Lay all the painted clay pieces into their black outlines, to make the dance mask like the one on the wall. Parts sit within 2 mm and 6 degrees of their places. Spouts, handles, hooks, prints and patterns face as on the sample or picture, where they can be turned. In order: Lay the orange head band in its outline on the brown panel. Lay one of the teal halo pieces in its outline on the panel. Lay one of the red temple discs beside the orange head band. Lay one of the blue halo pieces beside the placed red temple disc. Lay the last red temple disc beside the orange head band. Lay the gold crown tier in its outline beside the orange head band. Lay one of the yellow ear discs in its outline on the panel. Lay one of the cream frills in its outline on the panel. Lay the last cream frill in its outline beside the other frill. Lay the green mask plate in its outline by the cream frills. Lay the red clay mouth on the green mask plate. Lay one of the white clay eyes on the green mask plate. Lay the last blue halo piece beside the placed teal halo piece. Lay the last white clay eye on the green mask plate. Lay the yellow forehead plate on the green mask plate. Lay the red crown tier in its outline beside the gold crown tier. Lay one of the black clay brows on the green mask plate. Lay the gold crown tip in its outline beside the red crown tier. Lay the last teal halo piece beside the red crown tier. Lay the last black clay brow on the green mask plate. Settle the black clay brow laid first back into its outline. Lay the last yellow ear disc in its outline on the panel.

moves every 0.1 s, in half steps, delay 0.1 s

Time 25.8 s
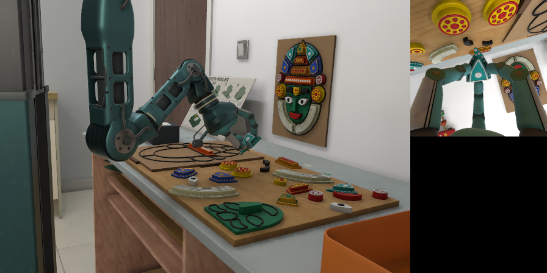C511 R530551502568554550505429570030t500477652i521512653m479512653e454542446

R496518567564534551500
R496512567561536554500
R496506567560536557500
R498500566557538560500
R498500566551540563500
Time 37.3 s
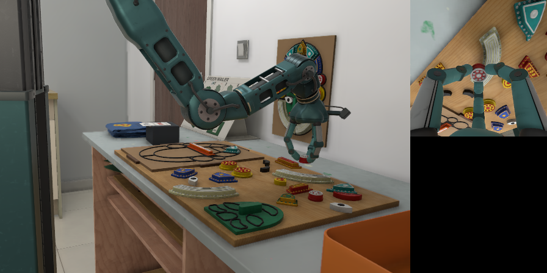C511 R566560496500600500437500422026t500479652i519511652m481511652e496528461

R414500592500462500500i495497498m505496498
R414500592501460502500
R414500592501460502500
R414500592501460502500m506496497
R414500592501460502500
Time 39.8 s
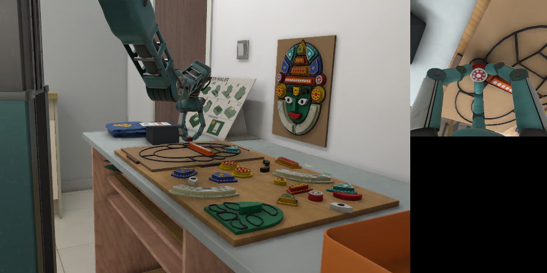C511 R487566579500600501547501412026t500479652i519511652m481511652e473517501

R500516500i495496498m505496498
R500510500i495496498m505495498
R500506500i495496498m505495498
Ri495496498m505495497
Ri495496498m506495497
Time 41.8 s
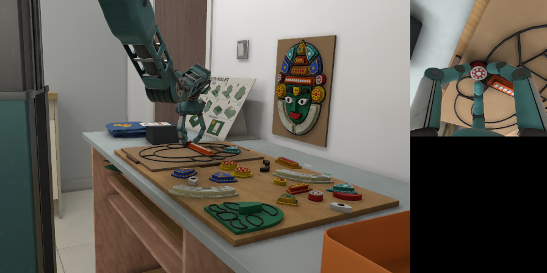C511 R487567579500600501547501412035t500475652i522513652m477513652e473517501

R508462473500504500500t500491500i507504500m494504500
R513476449500506500500i507504500m493504500
R521488423500508500500
R524496405498512501500
R527500392498514501500
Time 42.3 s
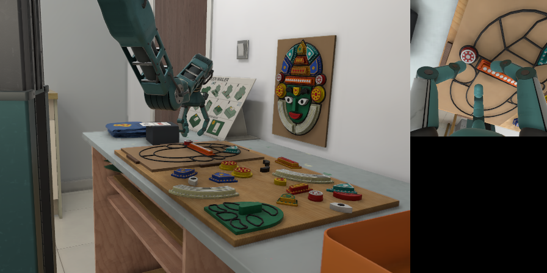C511 R491560566500600501543501410051t500466652i529517652m470517652e473526490

R529500387497516499500
R530500384497518499500
R531500382498520501500
R531502380498522501500
R533502379498524501500
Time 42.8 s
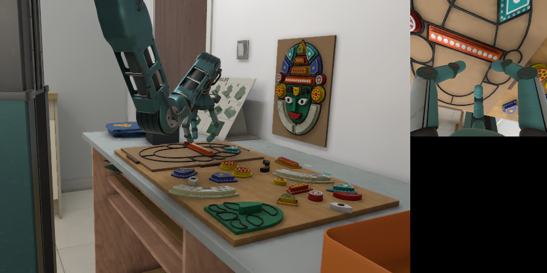C511 R499559536500600501528501404052t500466652i530517652m469518652e471536469

R533500379498526501500
R533500379498530501500
R531502380497534499500
R531502380497536499500
R530504382498538501500
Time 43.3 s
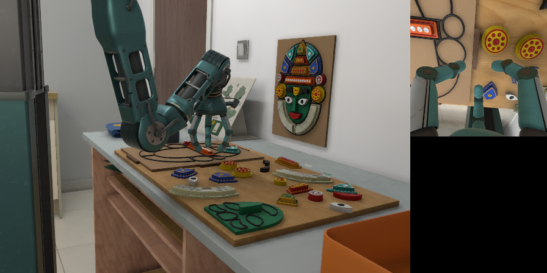C511 R507560504500600501501501400052t500466652i530517652m469518652e464541452

R531508391498538501500
R526522410497532499500
R519532433497524499500
R512532462497516499500
R506526484
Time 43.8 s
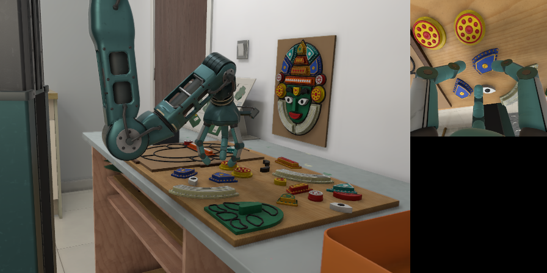C511 R512564481500600501474501403052t500466652i530517652m469518652e455542445

R502514495
hold
R500500500
hold
R500502500
R501508502
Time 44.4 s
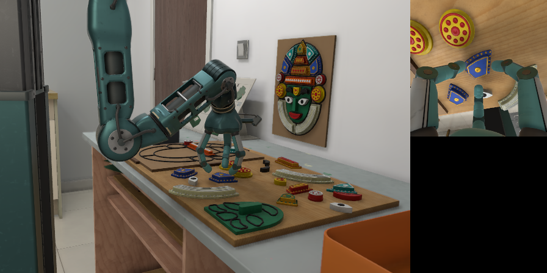C511 R513567480500600500472500404052t500466652i530517652m469518652e454543444

R501516502
R500518500
R500516500t500502500i498499500m502499500
R500512500t500504500i496498500m504498500
R500508500
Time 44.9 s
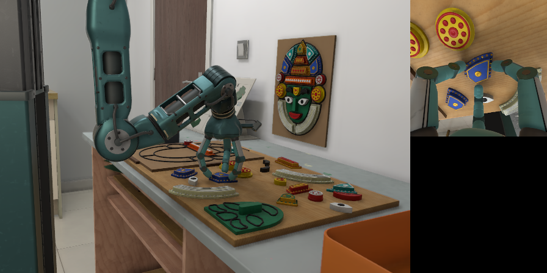C511 R513571480500600500472500404049t500467652i528516652m471517652e452543444

Rt500504500i496498500m504498500
Rt500504500i496498500m499500500
R500502500501500502500t500501500i496498500
Rt500502499i496498498m505497498
Rt500504498i494497497m509495497
Ri495497498m508495498
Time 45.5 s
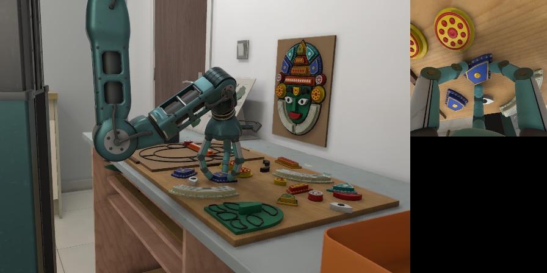C511 R513571480500600500472500404044t500470652i525514652m472516652e452543444

R500500500t500505499
hold
hold
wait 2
R500494500
R501484502
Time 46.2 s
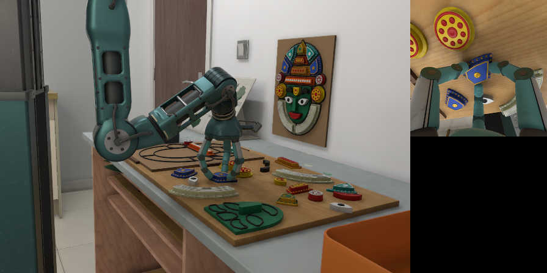C511 R513571480500600500472500404042t500471652i524514652m473516652e453543444

R501466506500498500500t500505498i495496498
R497456514500494500500
R494456542500480500500i495496498
R492468571500466500500i495496498
R488482599500456500500i496496499
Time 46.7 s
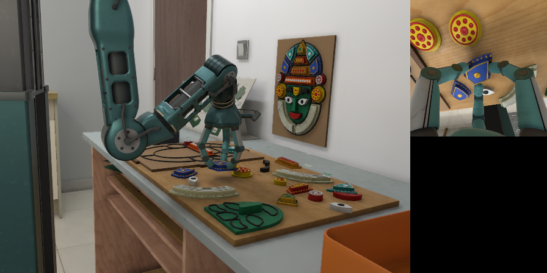C511 R512563484500600500479500402041t500471652i524514652m474515652e458542446

R487494615500452500500i496496499
R484498623500452500500i496496499
R482498625503452501500i496496498m505496498
R483498627503454501500i496495498m505496498
R485500626503458501500i496495498m505496498
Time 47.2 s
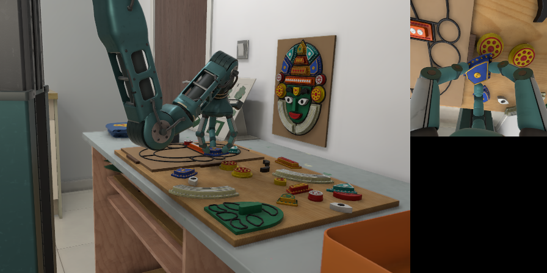C511 R508560516500600499525499403041t500471652i524514652m474515652e473538464

R484500625502462499500i496495498m505496498
R484500623502464499500i496495498m505496498
R485500620503466501500i496495498m505496498
R486500617503470501500i496495498m505496498
R489500610502474499500i497495498m505496498
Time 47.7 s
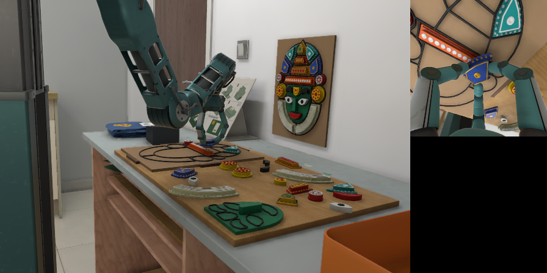C511 R504560549500600499555500417041t500471652i524514652m474515652e480526486

R489500601502476499500i497495498m505496498
R491504589503478501500i497495498m505496498
R493508575503482501500i497495499m505496499
R496514556502488499500i497495499m505496499
R497516538502492499500i497495499m505496499
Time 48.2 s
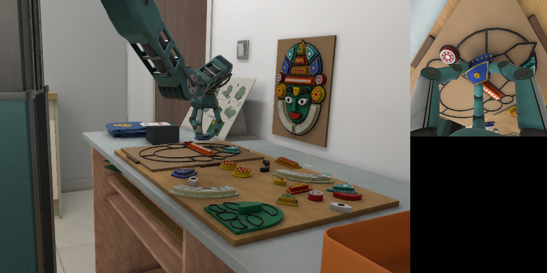C511 R501562572500600499571500429041t500471652i524514652m474515652e483510503

R498516520i496494499m505496498
R500514511i497494499m505496498
Ri497494498m505496497
Ri497494498m504496498
Rt500506498i497494498m504496498
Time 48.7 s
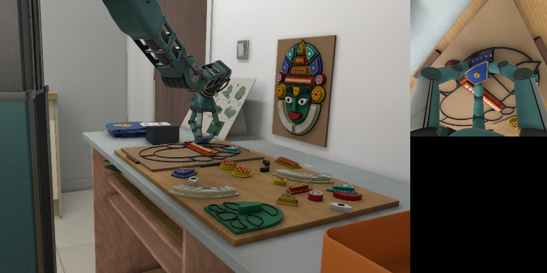C511 R500565577500600500572500431041t500471652i524514652m474515652e483507506

Ri497494498m504496498
Ri497494498m504496498
Ri497494498m504496498
R500504500i497494498m504496498
R500510500499500498500i497494498m504496498
R501514502i497494498m504495498
R501514502499500498500i497494499m504495499
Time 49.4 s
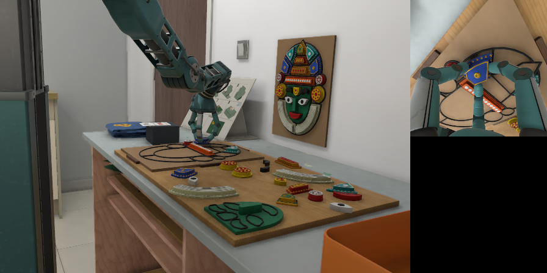C511 R500567577501600500572499431041t500471652i524514652m474515652e483507506

R500510500i497494498m504495499
R500508500i497494498m504495499
Ri497494498m504495498
Ri497494498m504495498
Ri497494498m504495498
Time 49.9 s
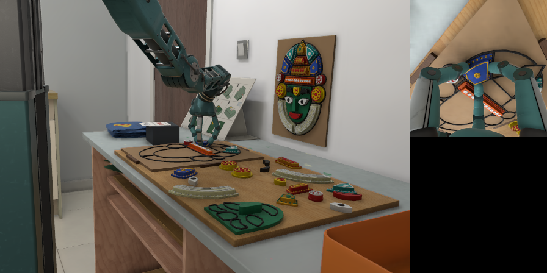C511 R500569577501600499572499431041t500471652i524514652m474515652e483507506

Ri497494498m504495498
Ri497495498m504495498
Rt500503499i498497499m502498499
Rt500501500i500500501m500500501
Rt500499500i501500500m499500500
Rt500498500i501501500m499501500
Rt500498500i502501500m498501500
Ri501501500
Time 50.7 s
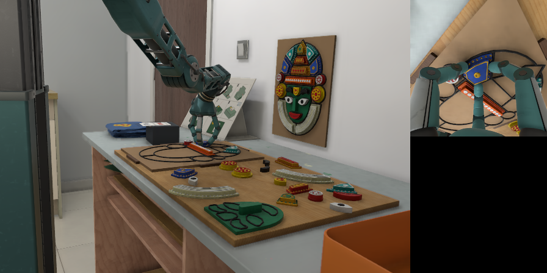C511 R500569577501600499572499431045t500469652i526515652m472516652e483507506

Ri502501500
Rt500499500i502501500
Rt500498500i502501500
Ri502501500
R500494500t500498500i502501500m498501500
R499488498
R501476497
R503462497
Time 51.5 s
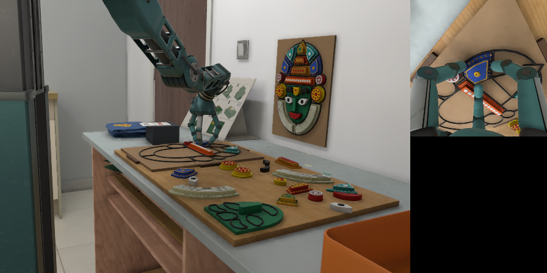C511 R500567577501600499572499431051t500466652i529517652m470517653e483507506

R509460485502490499500t500504500i496498500m504497500
R517470464506476498500
R521480454513472494500t500504500i496498500
R518484457522474490500t500499500i499500500m501499500
R515486463530478485500t500503499i495497498m505497498
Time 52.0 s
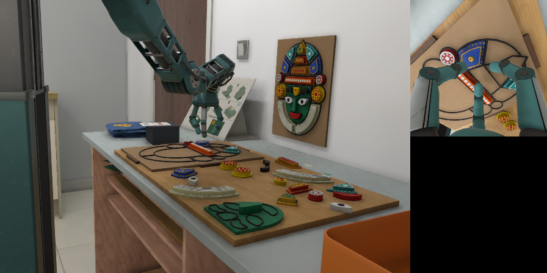C511 R504559570504600507582501443043t500470652i526515652m474515652e484515498

R515486463536478478500t500501500i498499500m502499500
R517486458540478472500i498499499m503499499
R521484452542476466500t500504499i495497498m505497498
R523484442543472458500t500501501i500500501m500500501
R530486433538468447500t500501500i499499500m501499500
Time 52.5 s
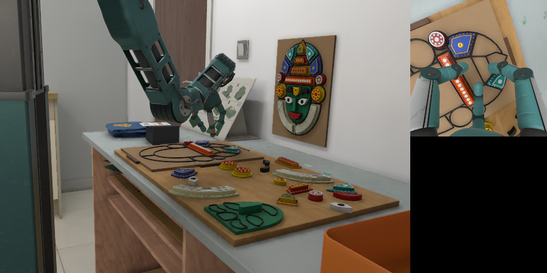C511 R509555560522587544592496462035t500473651i522512651m479512651e477532476

R536490421528466438500t500503499i496498499m504497499
R541492413514466433500t500500501i502501501m498501501
R544496405498470429500t500499501
R548498401482474429500
R549500398469476433500
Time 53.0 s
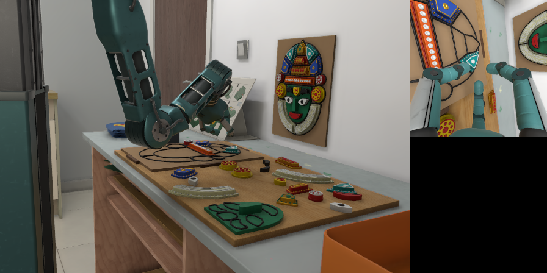C511 R520552538548559565584447487036t500473653i523513652m477513652e465541456

R551500397458478440500
R551500397451482443500
R552500399446484447500
R552500399442486451500
R554500398439488455500
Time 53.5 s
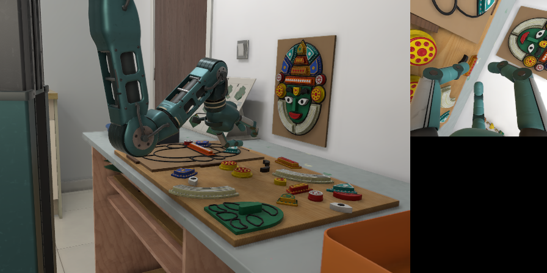C511 R534551510565553555545415529038t500472653i524514653m476514653e460542449

R554500398437488460500
R554500398433488466500
R554500398431486471500
R554500398428484479500
R555502400427482492500
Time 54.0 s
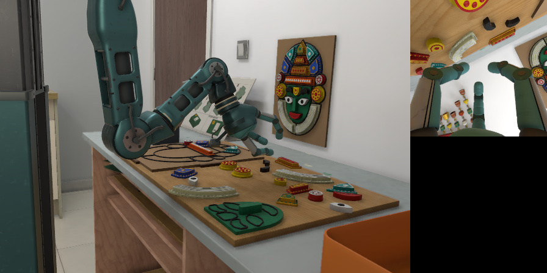C511 R547552482576556533513438577038t500472653i524514653m476514653e458542447

R556502404426480506500
R554504413433476522500
R549508422442476538500
R541512439455478552500
R531520456469480564500
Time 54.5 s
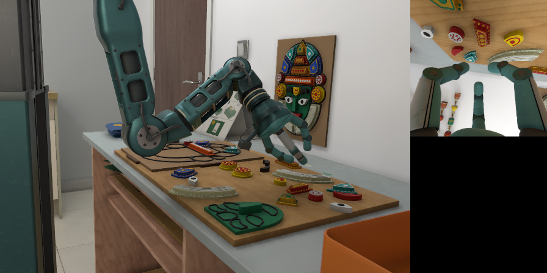C511 R559554458558581509497491600038t500472653i524514653m476514653e475539452

R525526467479484568500
R522530471487484565500
R517532475492486552500
R515532478495488539500
R508530483497490523500
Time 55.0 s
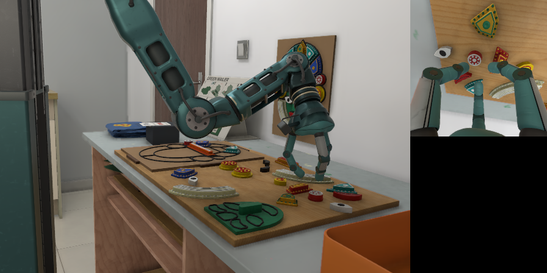C511 R564562450507600501483501599038t500472653i524514653m476514653e498529454

R506524489500492509500
R503518497
R502508499500500500500
R500502500
hold
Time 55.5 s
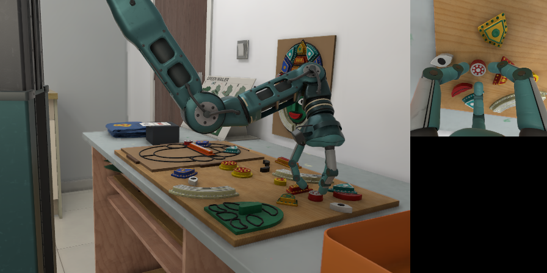C511 R565567448500600500479500598038t500472653i524514653m476514653e499528453

hold
R500508500
R500518500
R500520500
R500516500500498500500t500503500i497498500m503498500
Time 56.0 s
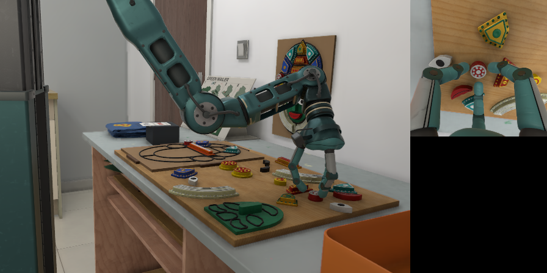C511 R565570448500600500479500598038t500472653i524514653m476514653e499528453

R500512500t500506500i495497500m505497500
R500508500
Rt500506500i495497500m505497500
Rt500503499i496498499m504498499
Rt500504498i495497497m506497497
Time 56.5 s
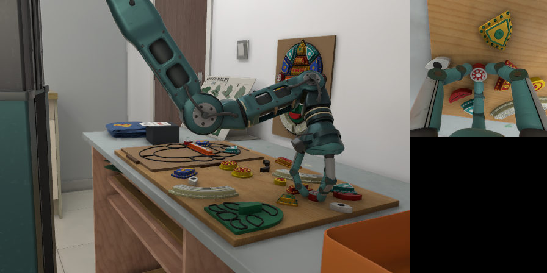C511 R565571448500600500479500598027t500478653i519511653m481511653e498529453

Ri495497497
hold
hold
hold
Rt500504498
hold
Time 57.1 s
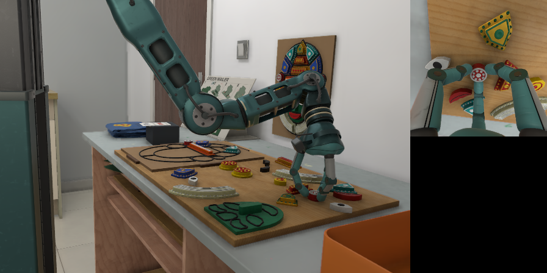C511 R565571448500600500479500598026t500478652i519511652m481511652e498529453

hold
R500492500i495497498m506497498
R500482500
R497468503499498498500
R492456512500492500500
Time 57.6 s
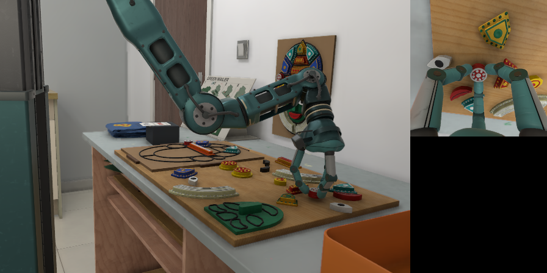C511 R565568448500600500478500598026t500478652i519511652m481511652e498528453

R478458536500480500500t500505498m506496497
R464466562500464500500
R445482585500450500500i494496497
R438492599500440500500m506496497
R434500605500434500500
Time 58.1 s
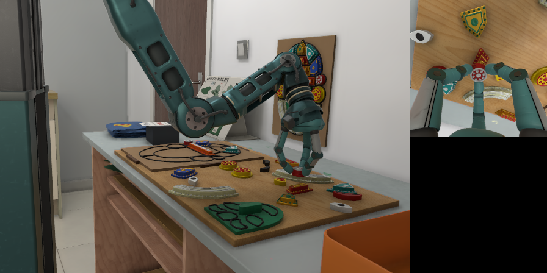C511 R554561465501600500446501584026t500478652i518511652m481511652e489533458

R435500607501430502500
R435500607501430502500
R435500607500430500500
R432502606500430500500
R433500607501428502500
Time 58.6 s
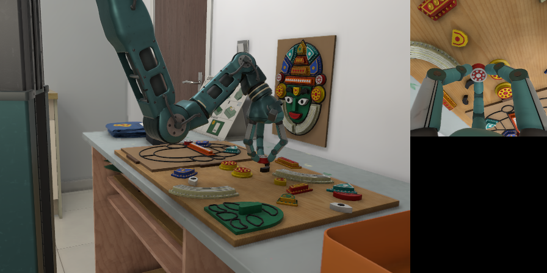C511 R537561493501600499406501534026t500478652i518511652m481511652e476537463

R433500607503428501500
R435500607503430501500
R436502604501432502500
R439504601501436502500
R448510586503446501500
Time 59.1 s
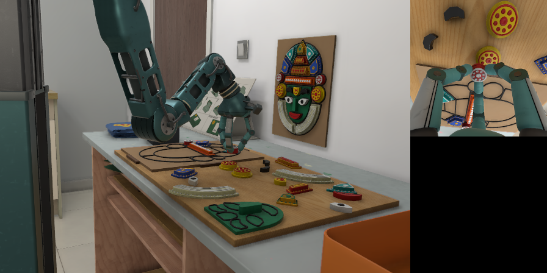C511 R519561521501600499404500472026t500478652i518511652m481511652e470537469

R460516568503458501500
R476520541503474501500
R489518520503488501500
R496512506501496502500
hold
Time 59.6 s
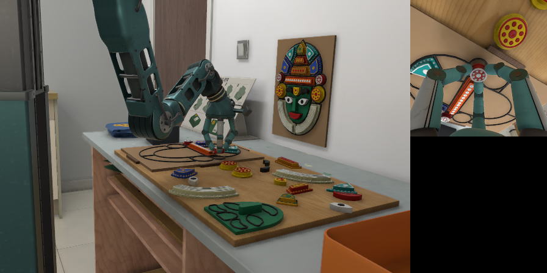C511 R513565531500600500412500452026t500478652i518511652m481511652e468537471

hold
hold
R501508497
R501516497
R499518498
R500514500502500499500
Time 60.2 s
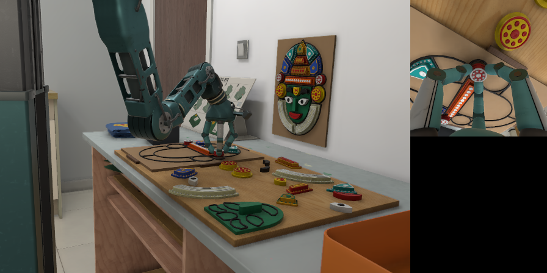C511 R513568531500600500412500452026t500478652i518511652m481511652e468537470

R500510500
R500508500i495496498m506495497
hold
Ri495496498m506495498
Ri495496498m506495498
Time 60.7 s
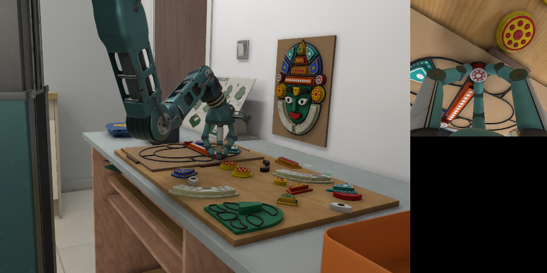C511 R513569531500600501412501452026t500478652i518511652m482511652e467537469

Ri495496498m506495498
Ri495496497m506495497
Ri495496497m506495497
Rt500504499i495496498m505496498
Rt500502499i498498499m502498499
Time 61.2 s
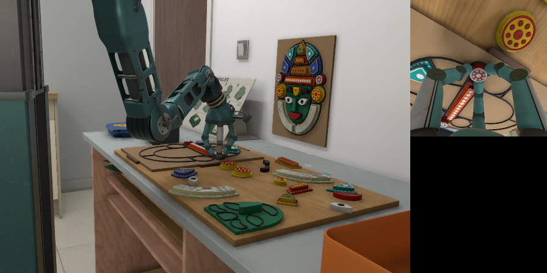C511 R513569531500600501412501452026t500478652i519511652m482511652e467537469

Rt500499500i500500501m499500500
Rt500499500i501501500m499501500
Rt500498500i502501500m498501500
hold
hold
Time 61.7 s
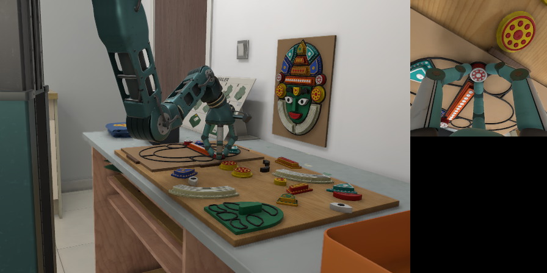C511 R513569531500600501412501452030t500477652i520512652m480511652e467537469

Rt500498500m499501501
R502500499t500497500i501501500m498501500
R502492499
R500484500
R503470501500502500500i501501500m499501500
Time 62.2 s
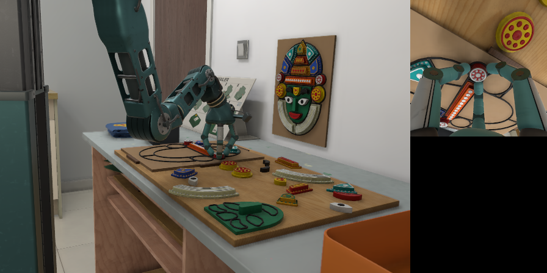C511 R513568531500600501412501452034t500474652i522513652m478513652e467537470

R506458499500506500500t500498500i503502500m497502500
R533458496500522500500
R567472493500540500500
R594486490498556501500
R609494485498566501500t500499500
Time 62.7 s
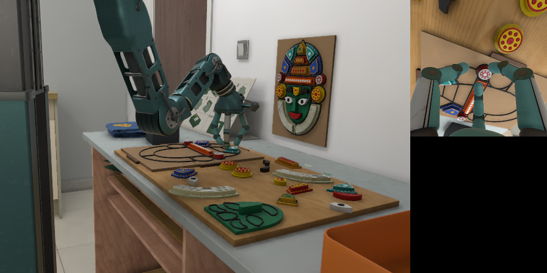C511 R525560529500600500403500476040t500472652i525514652m475514652e475533477

R615498485500570500500
R615500485499570498500
R607500486499564498500
R599500487499558498500
R587508490499548498500
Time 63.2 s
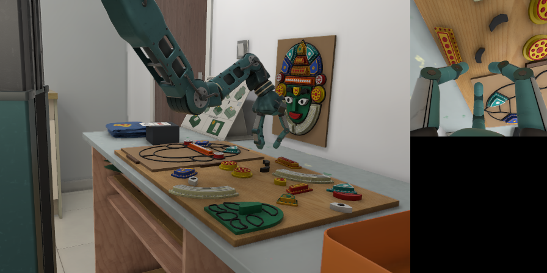C511 R554560526500600500407500536041t500471652i525514652m475514652e494519486

R573516492499540498500
R551522493499528498500
R533526495500518500500
R516524497502510499500
R508520499501506497500
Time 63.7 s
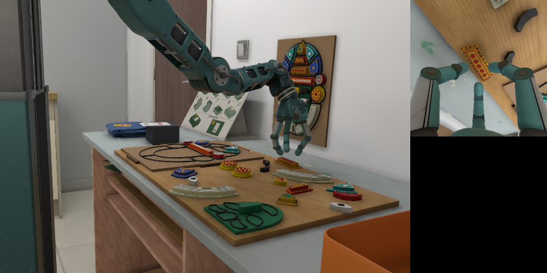C511 R567565524500600500418500557041t500471652i525514652m475514652e504508490

hold
R501504502500500500500
hold
R500500500
R499500498
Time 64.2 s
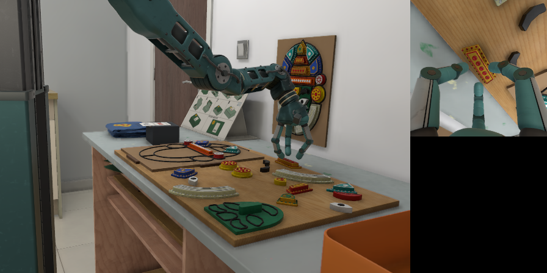C511 R568567524500600500418500558041t500471652i525514652m475514652e504507490

R499506498
R499514498
R500518500
R500516500i499499500m501500500
R500512500t500506500i496498500m505497500
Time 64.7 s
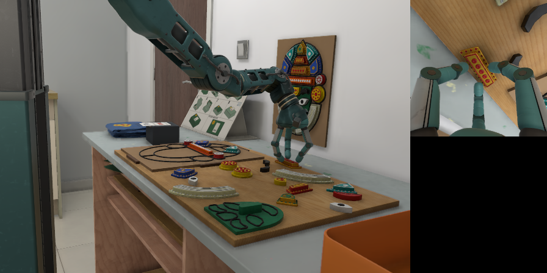C511 R567570524500600500418500558041t500471652i525514652m475514652e504507490

R500508500t500510500m508495500
Ri496498500m504498500
Rt500504500i496498500m504498500
Rt500500499i497499499m502499499
Rt500503498i493496497m506497497
hold
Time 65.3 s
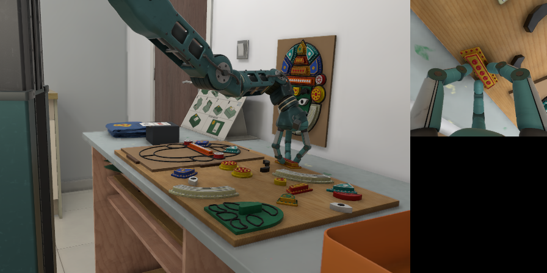C511 R567571524500600500418500558030t500478652i522513653m480511652e504507490

Rt500503499i495497498m504498498
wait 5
R500500500
R500494500
R500486500
R502468504500502500500
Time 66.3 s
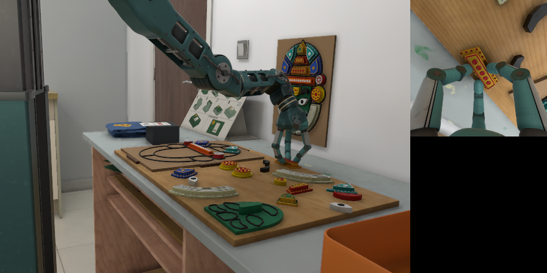C511 R567570524500600500418500558028t500479652i521512652m481511651e504507490

R503456507501508497500
R505454522509520490500m504498499
R506462534519532479500t500503499i494497498m505497499
R507466545529542472500t500504499i493496497m505497498
R504470550537548471500m506497498
